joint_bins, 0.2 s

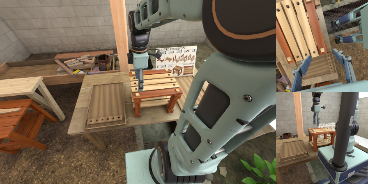R joints 7 2 16 112 0 66 100, 404 57 1069, 0 0 -100, -100 1 0, 90. Torso joints 325. Base. Camera -3 124 1458, 65 -10 -75, -15 -99 0

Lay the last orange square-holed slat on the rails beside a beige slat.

done
